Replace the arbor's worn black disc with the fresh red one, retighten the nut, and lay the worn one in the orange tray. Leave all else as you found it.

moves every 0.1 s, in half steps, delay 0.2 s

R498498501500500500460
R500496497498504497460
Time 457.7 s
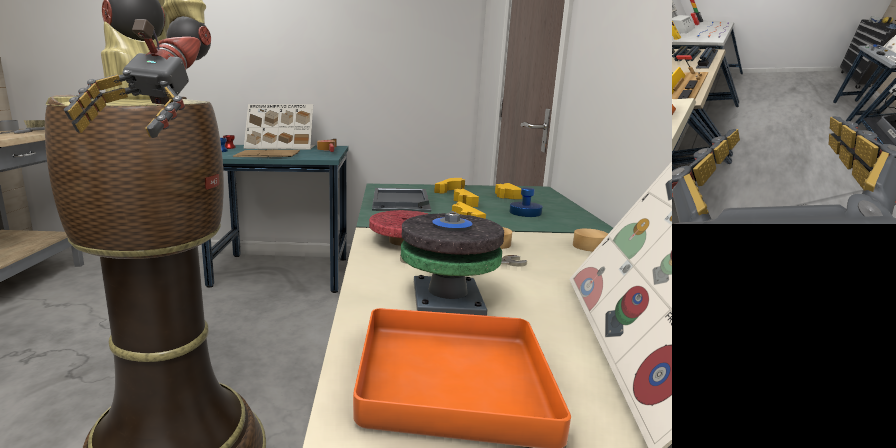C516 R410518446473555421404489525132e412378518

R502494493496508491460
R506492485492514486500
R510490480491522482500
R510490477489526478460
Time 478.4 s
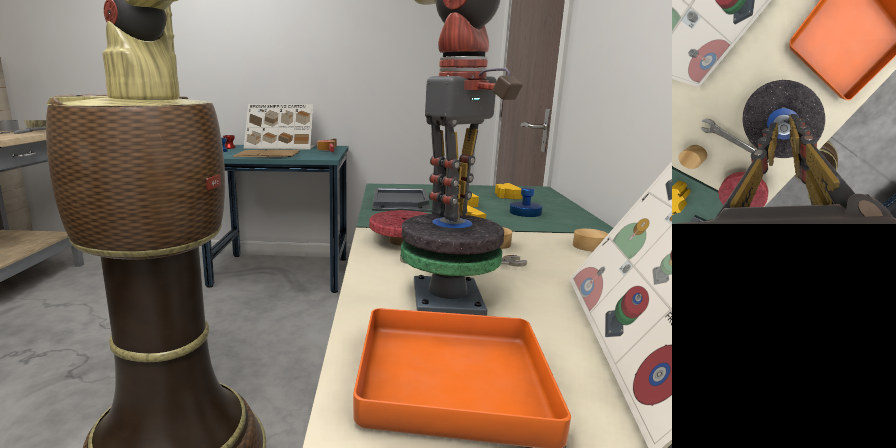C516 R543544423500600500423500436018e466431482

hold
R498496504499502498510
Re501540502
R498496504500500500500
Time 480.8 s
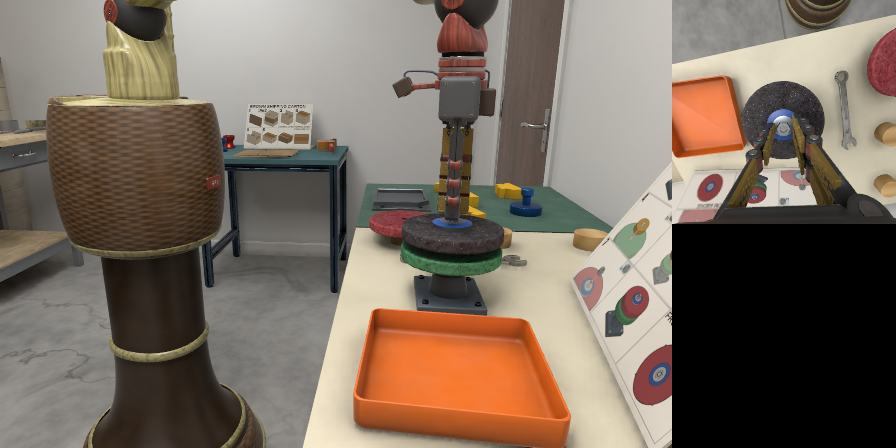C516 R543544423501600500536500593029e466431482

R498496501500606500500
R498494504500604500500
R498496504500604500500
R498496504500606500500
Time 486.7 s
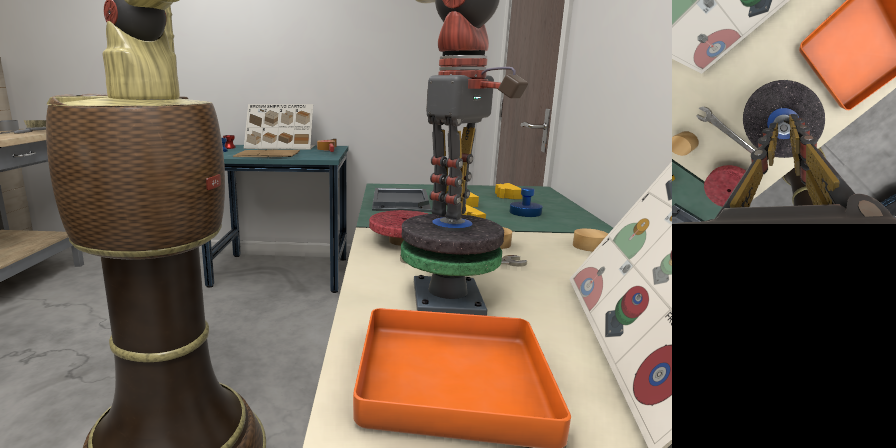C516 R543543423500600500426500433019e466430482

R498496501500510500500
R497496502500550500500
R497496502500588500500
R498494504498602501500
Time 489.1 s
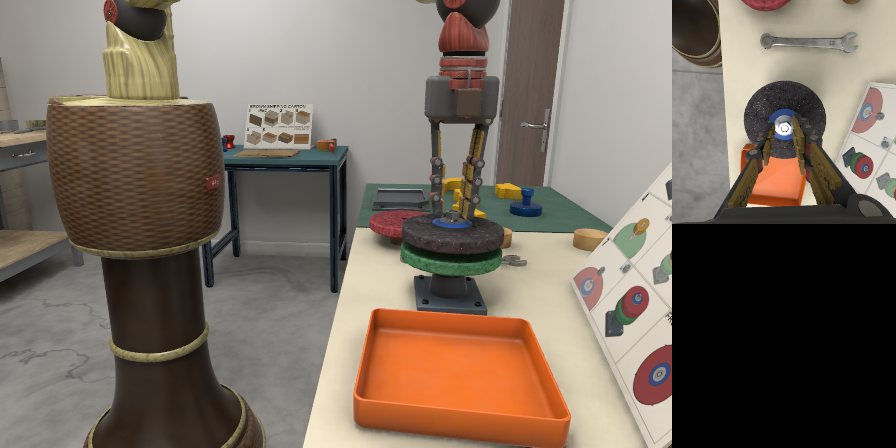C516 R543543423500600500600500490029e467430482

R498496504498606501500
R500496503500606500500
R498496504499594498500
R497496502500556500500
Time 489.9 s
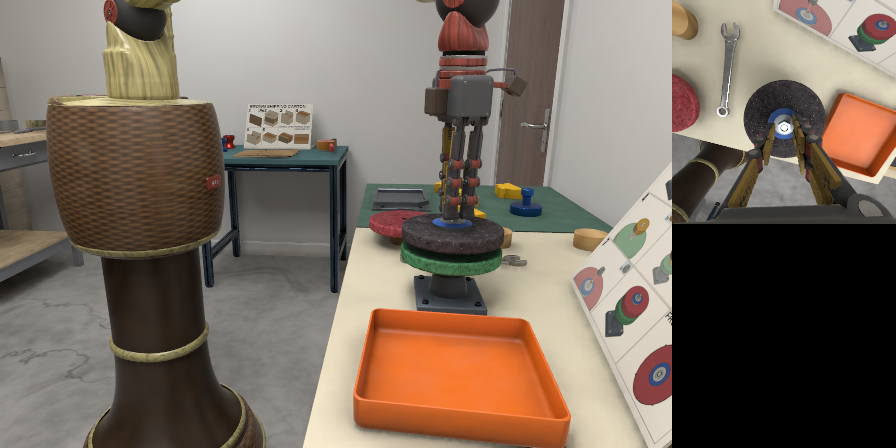C516 R543543423500600501521501402029e467430482

hold
hold
hold
hold
hold
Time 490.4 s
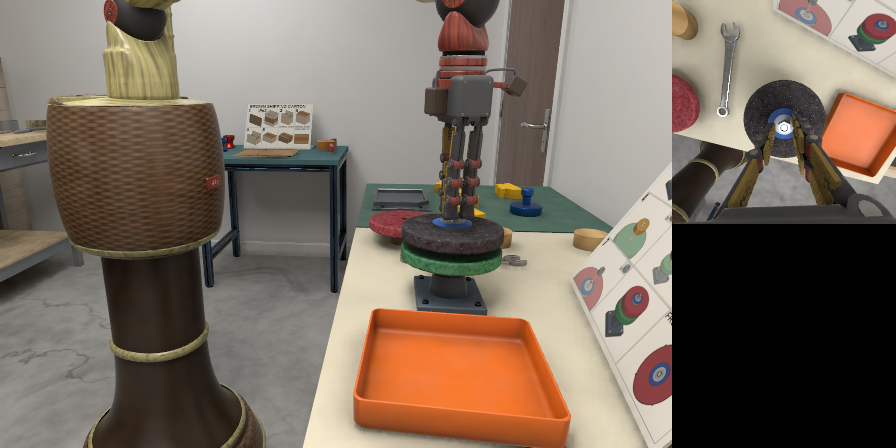C516 R543543423500600501521501402026e467430482

hold
hold
R498496504500490500500
R498496504499450498500
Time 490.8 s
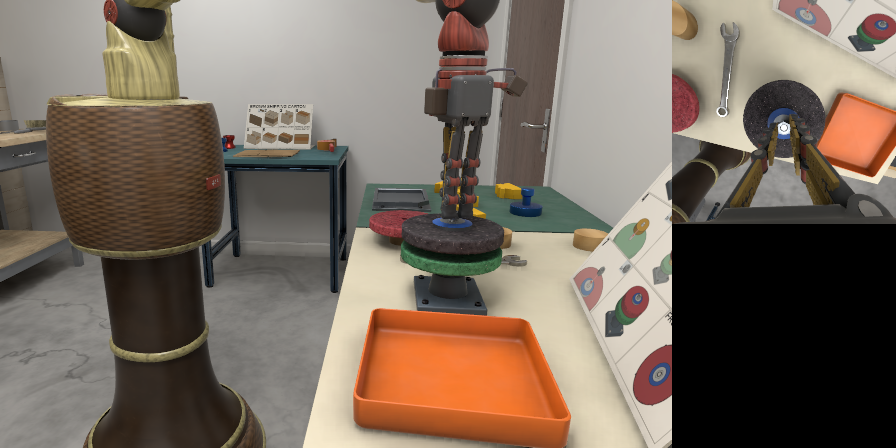C516 R543543423500600501521501402019e467430482

R498496504499412498500
R498496504500398500500
R498496504500396500500
R496496505500394500500
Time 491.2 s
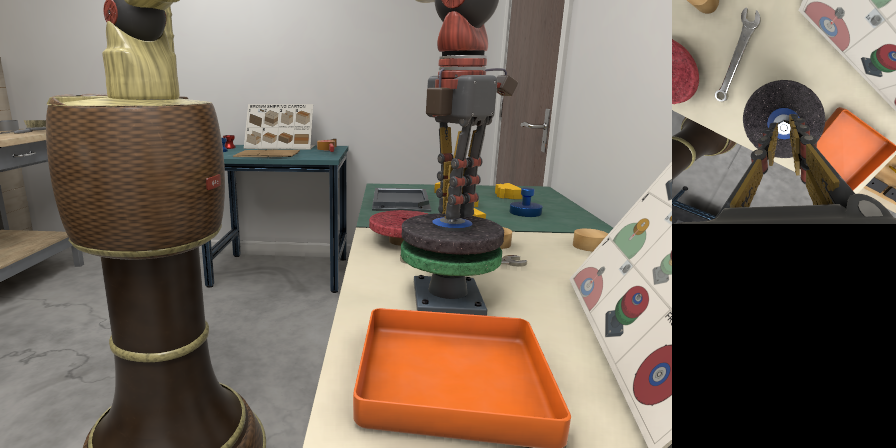C516 R543543423500600500554500416018e466429482

R496496505500394500500
R496496505502394499500
R496496505502394499500
R496496505502394499500
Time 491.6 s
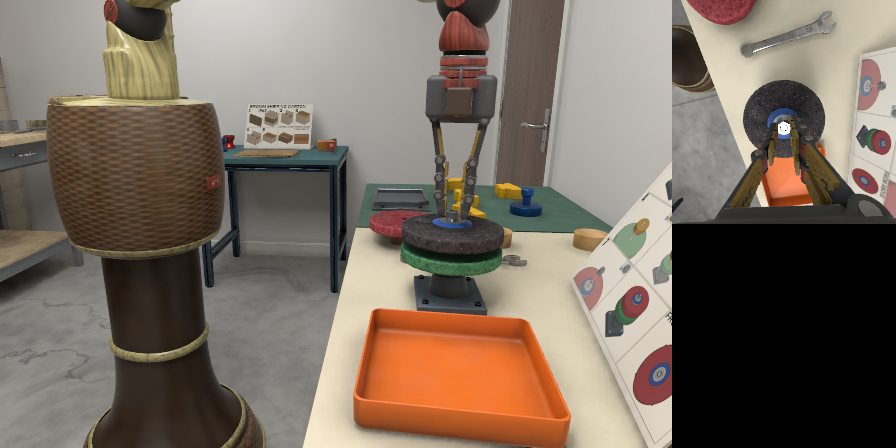C516 R543543422500600500598500480018e467429482

R496496505500394500500
R496496505500396500500
R496496505502396499500
R495496506502394499500
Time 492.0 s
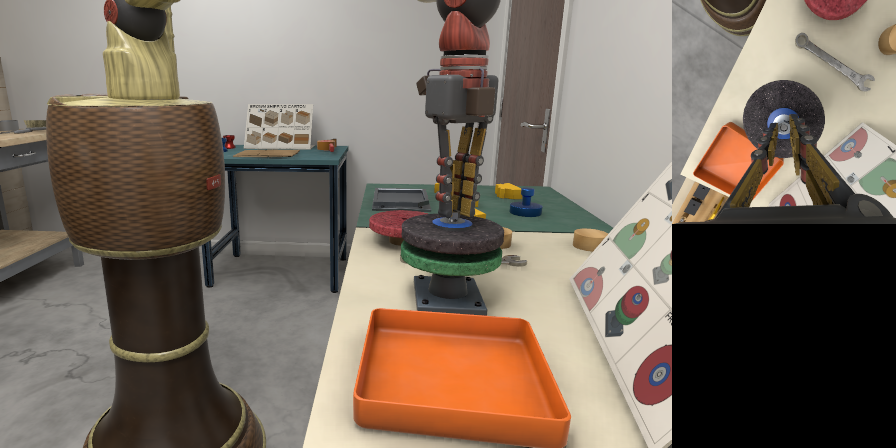C516 R543543423500600500576500565018e467429482

R494496505500394500500
R495496504500394500500
R495496504500394500500
R495496504500396500500
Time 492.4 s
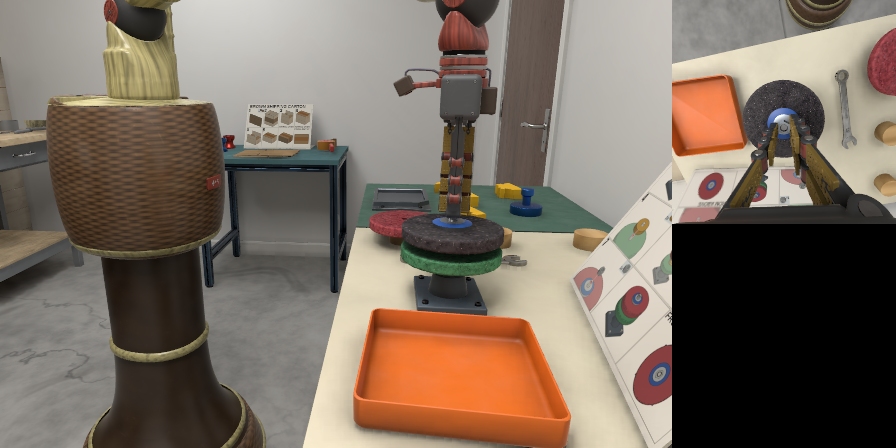C516 R543543423501600500516500599018e467429482

R495496504500396500500
R495496504500394500500
R495496504500394500500
R495496504500394500500
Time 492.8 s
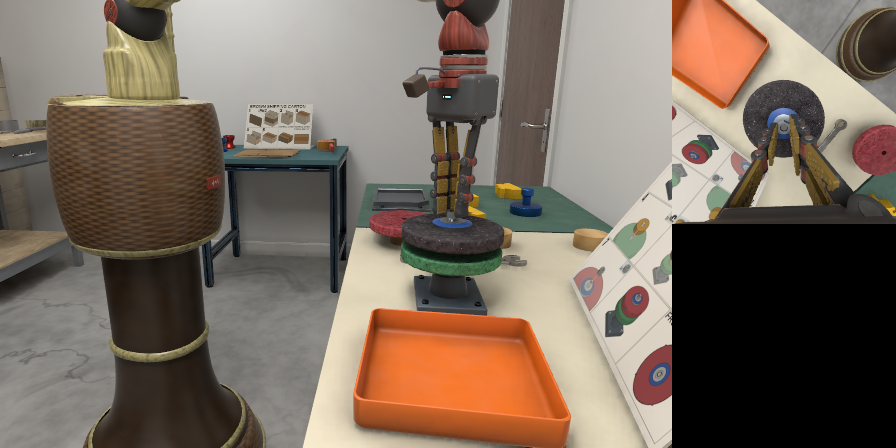C516 R543543423501600500433500574018e467429482

R497496502500394500500
R497496502500394500500
R497496502500394500500
R497496502502396499500
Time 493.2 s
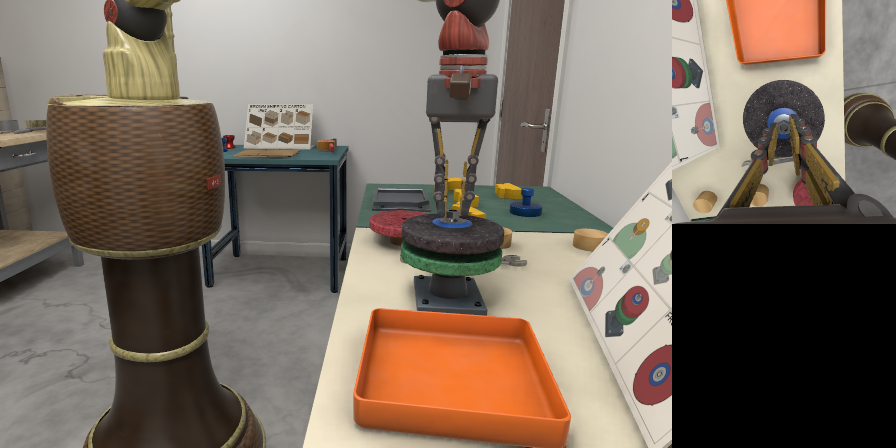C516 R543543423500600500401500512018e467429482

R497496502502406499500
R497496502500444500500
R497496502499480498500
hold
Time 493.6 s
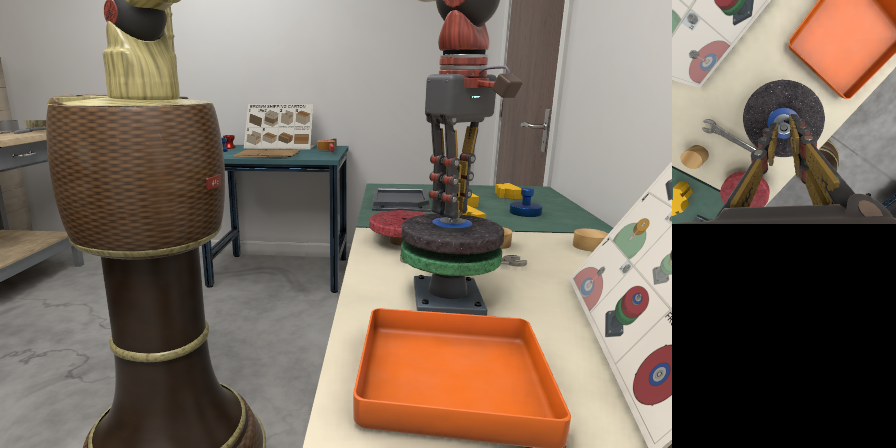C516 R543543423500600501420500440018e467429482

hold
R498496504500502500510
hold
hold
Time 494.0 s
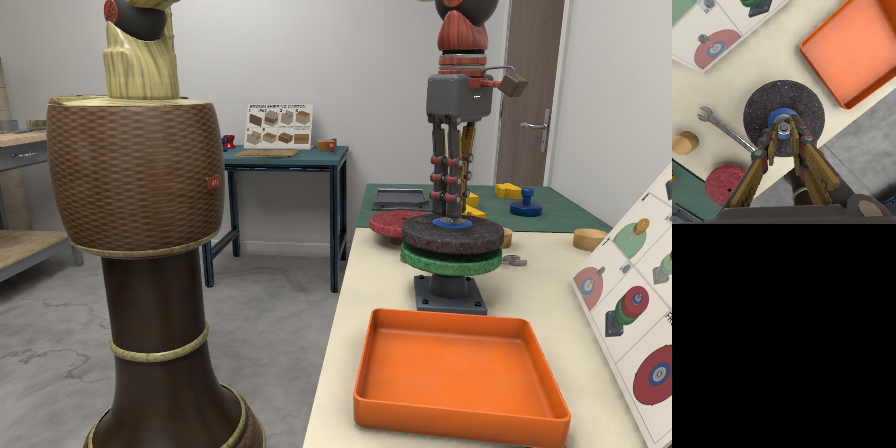C516 R543543423500600500426500433018e467429482

hold
hold
hold
R498496501500510500500
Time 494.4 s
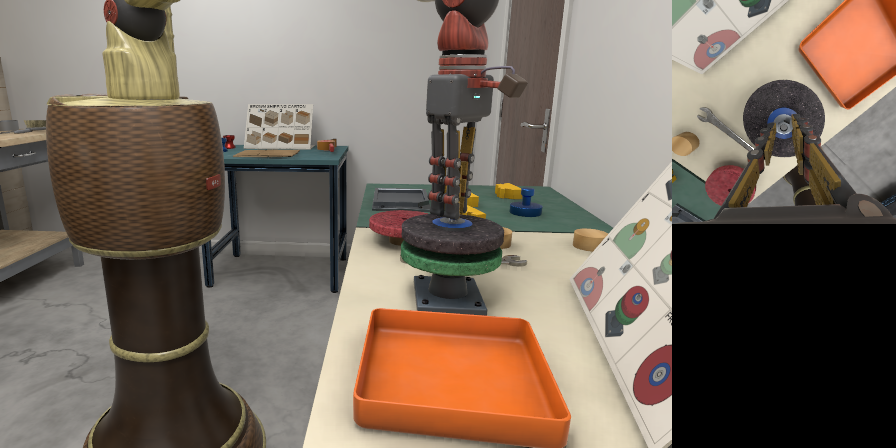C516 R543543423500600500425501433029e467429482

R498496501498548501500
R497496502498586501500
R498496504500602500500
R498496504500606500500
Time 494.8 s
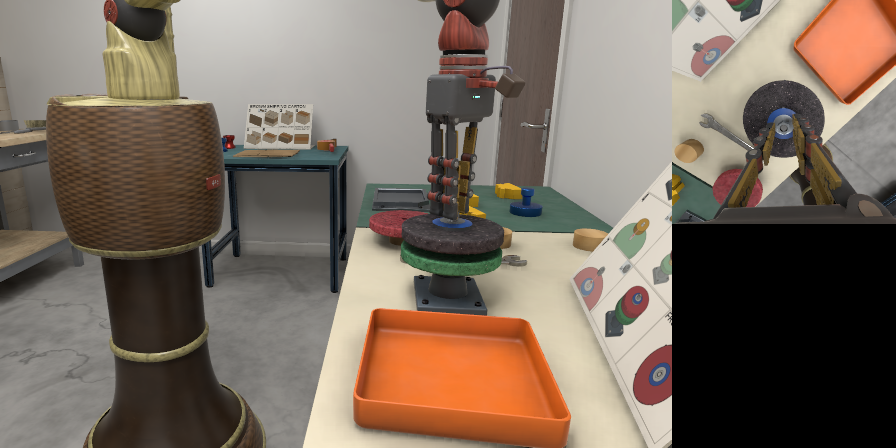C516 R543543423500600500416500446029e467429482

R498496504500606500500
R498496504498606501500
R497494502498606501500
R498496504500606500500
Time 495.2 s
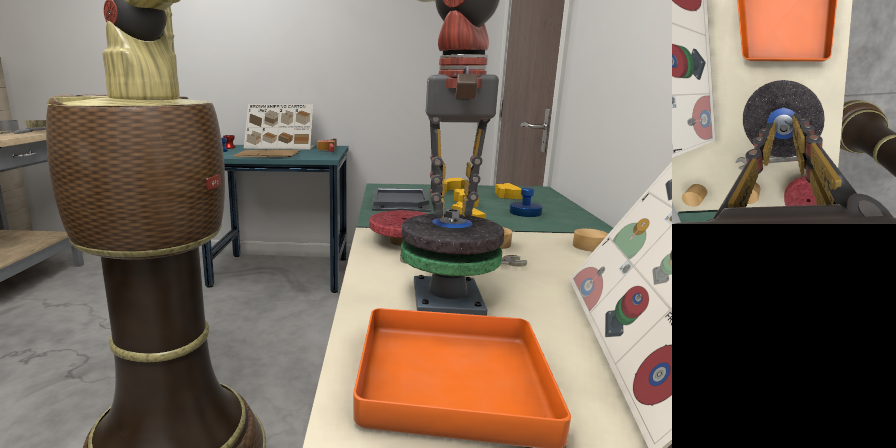C516 R543543423500600500403500522029e467429482

R498496504500606500500
R497496502500604500500
R497494502500604500500
R497496502501606502500
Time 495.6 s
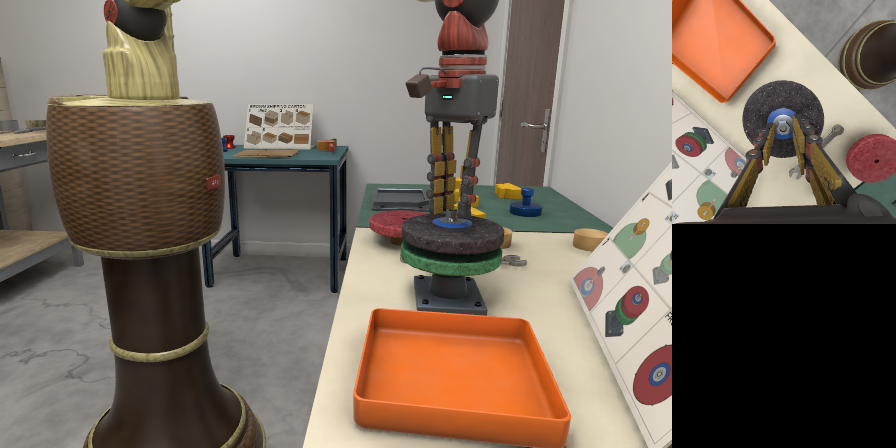C516 R543543423500600500449500586029e467429482

R498496504500606503500
R498496504498606501500
R498496504500606500500
R497496502500606500500
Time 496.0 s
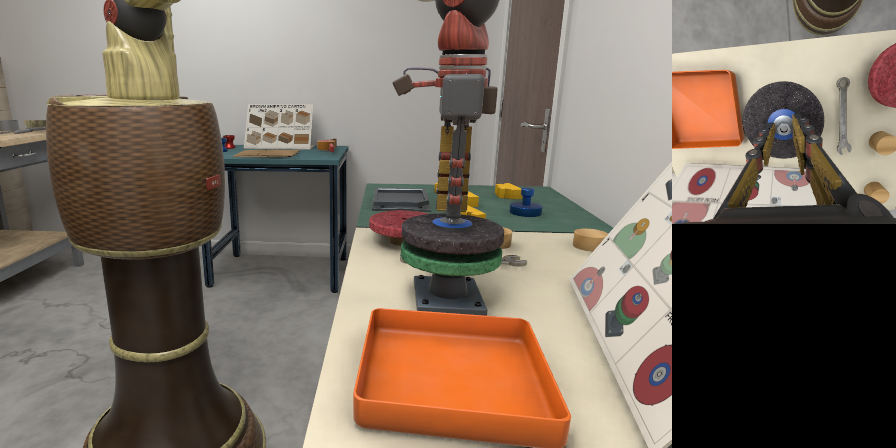C516 R543543423500600500526500596029e467429482

R498496501498606501500
R498496504498604501500
R498496504500604500500
R498494504500606500500
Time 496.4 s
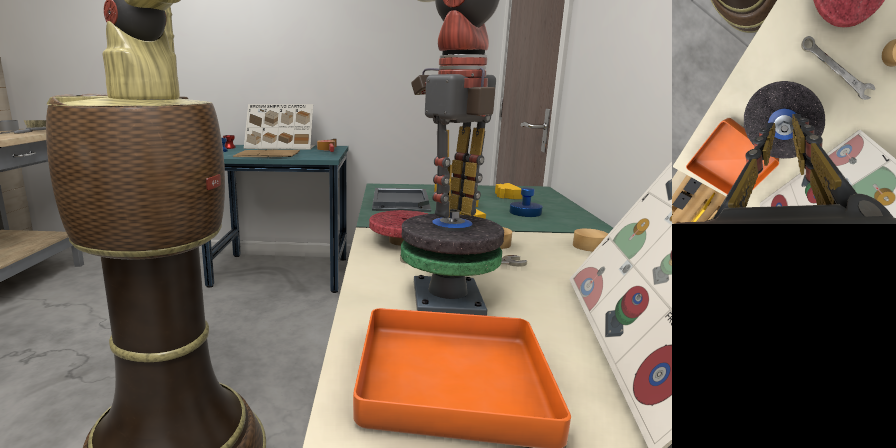C516 R543543423500600500592500539029e467429482

R497494502500606500500
R498496504500606500500
R498496504498606501500
R498496504498606501500
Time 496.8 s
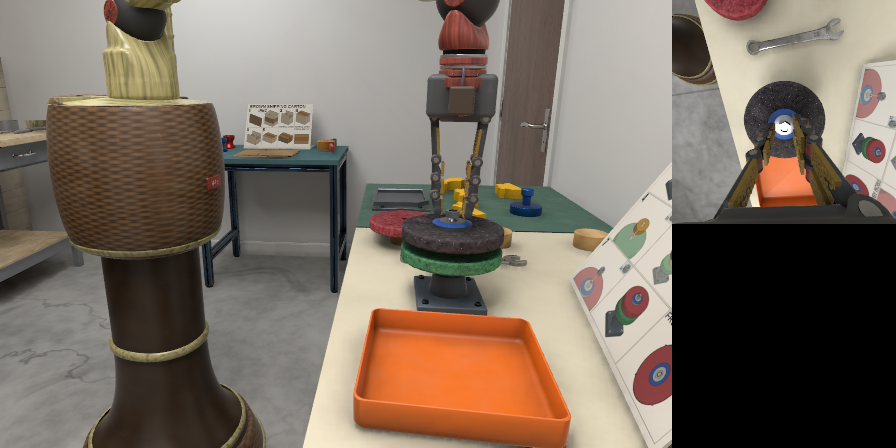C516 R543543423500600500595500470029e467429482

R500496503500604500500
R497496502500594500500
R497496502500556500500
R498496504500518500500
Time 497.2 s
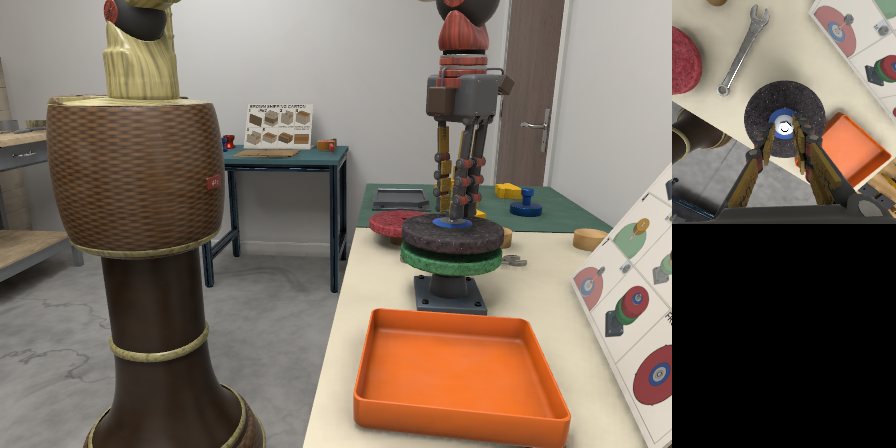C516 R543543423500600501536501407029e467429482

hold
R500496503497500500500
hold
R497494502500500500500
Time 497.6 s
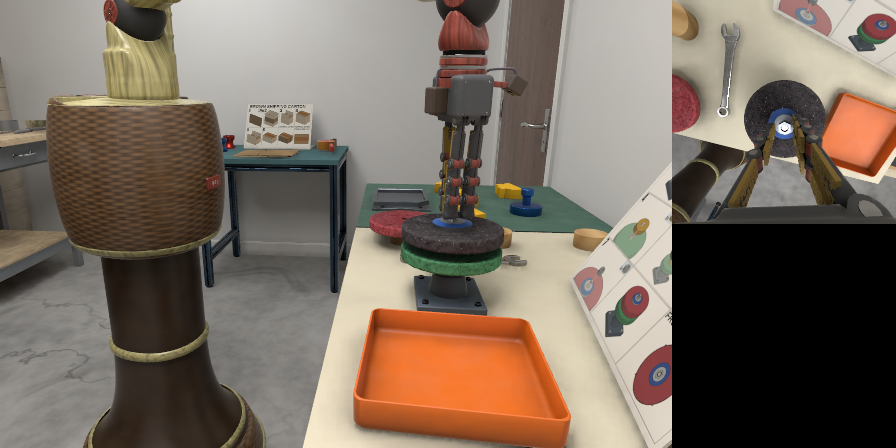C516 R543543423500600501521501402029e467429482

hold
hold
R498496504500500500481
hold
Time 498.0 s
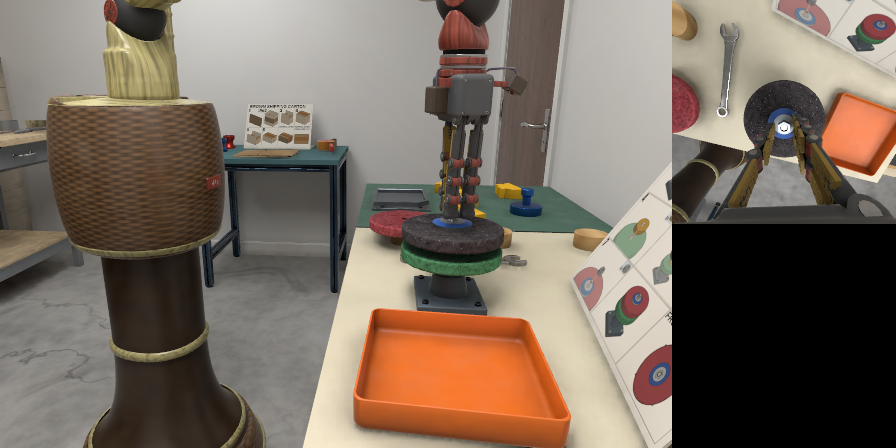C516 R543543423500600500520500402029e467429482

R498496504
hold
hold
hold
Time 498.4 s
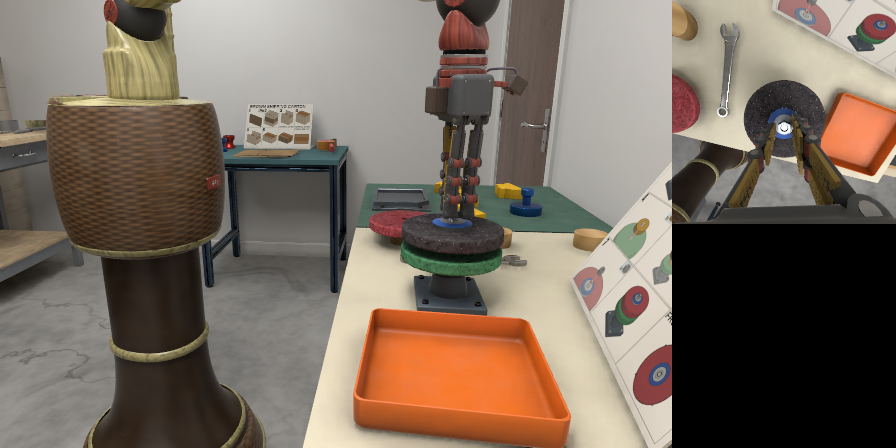C516 R543543423500600500520500402020e467429482

hold
hold
R498496504500490500500
R498496504500450500500
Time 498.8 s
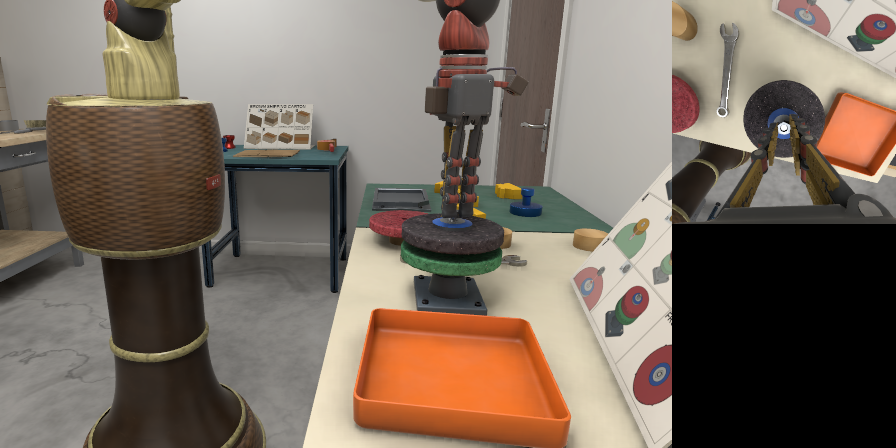C516 R543543423500600500520500402019e467429482

R498496504500412500500
R498496504502398499500
R496496505502396499500
R496496505500394497500
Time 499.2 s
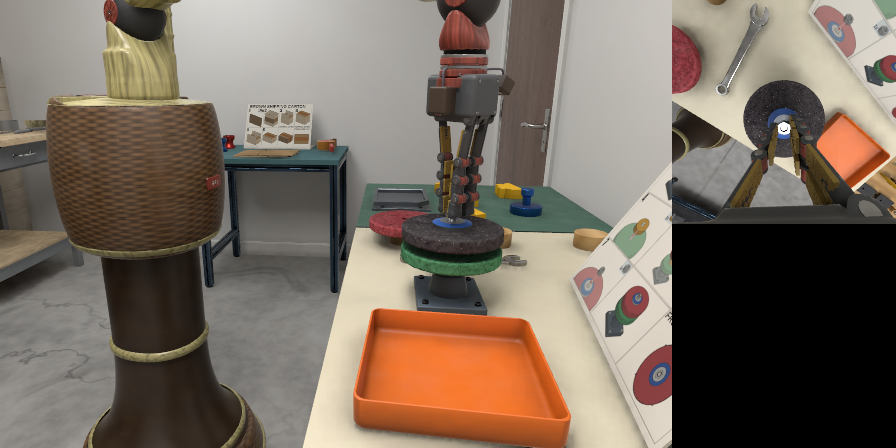C516 R543543423500600500561500421018e467429482

R496496505502394499500
R496496505500394500500
R496496505500394500500
R496496505500394500500
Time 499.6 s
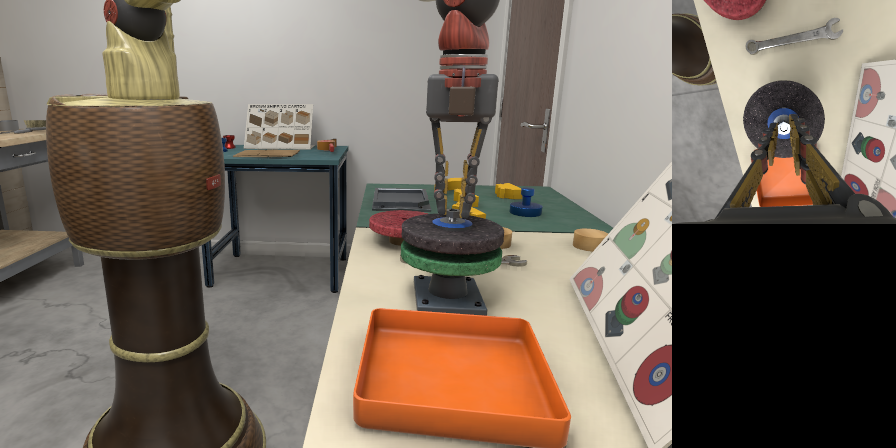C516 R543543423500600500599500489018e467429482

R496496505502394499500
R496496505502394499500
R496496505500394500500
R496496505500394500500
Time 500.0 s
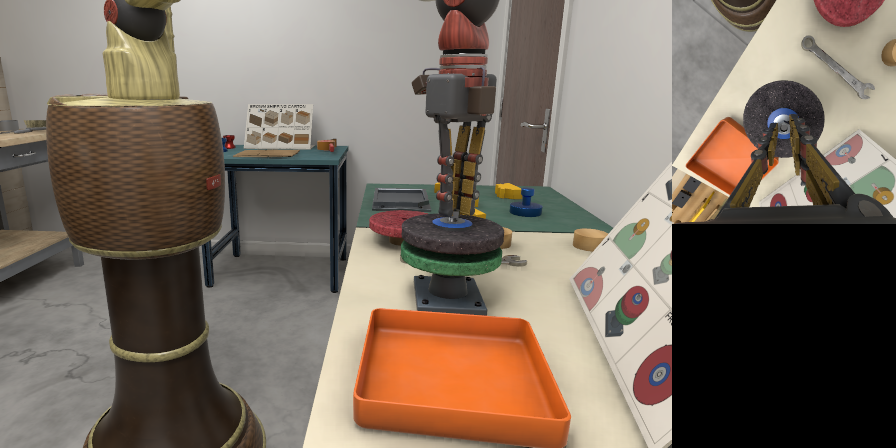C516 R543543423501600500569500572018e467428482

R496496505500396500500
R495496504500396500500
R495496504500394500500
R495496504500394500500
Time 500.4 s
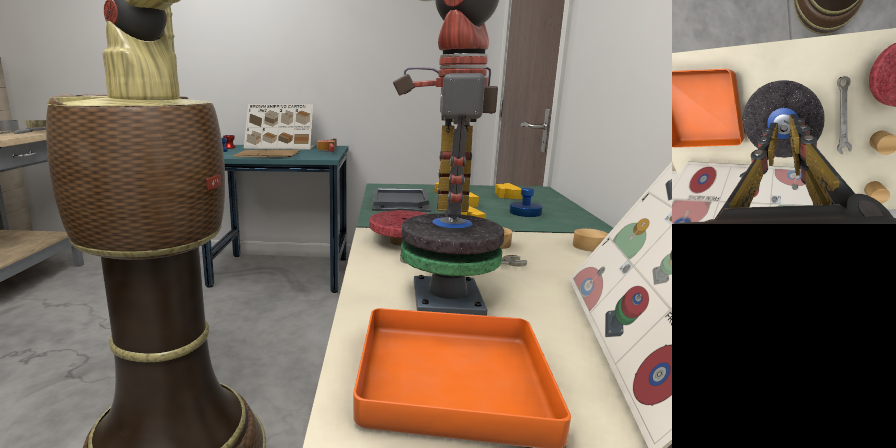C516 R543543423501600500507500600018e467428482

R495496504500394500500
R495496504500394500500
R495496504500394500500
R497496502500394500500
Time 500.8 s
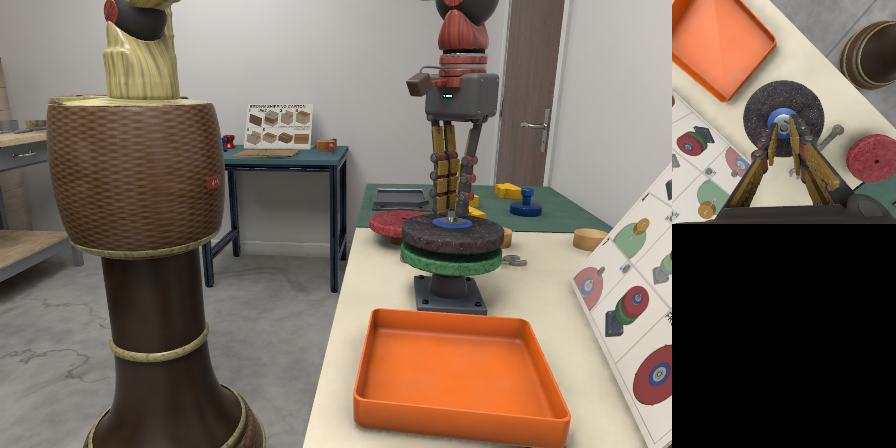C516 R543543423501600500425501566018e467428482

R497496502500394500500
R497496502500394500500
R497496502500396500500
R497496502502396499500
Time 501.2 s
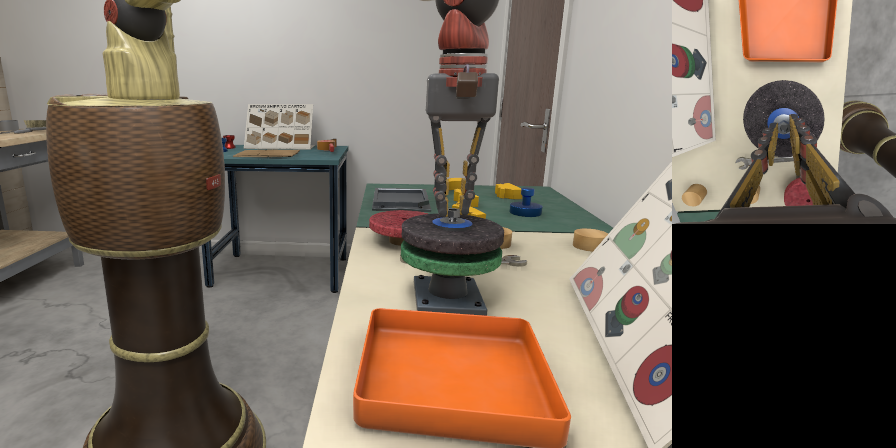C516 R543543423500600500400500492018e467428482

R497496502502404499500
R497496502500442500500
hold
hold
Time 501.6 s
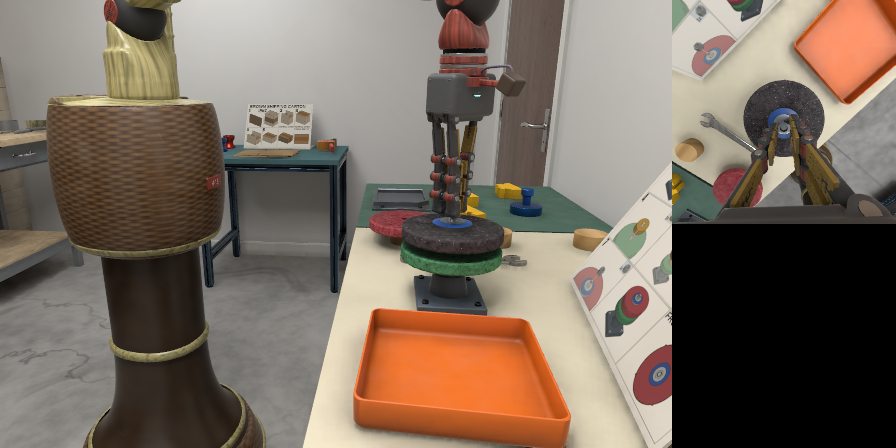C516 R543543423500600500425500434018e467429482

R498496504500500500510
hold
hold
hold
hold
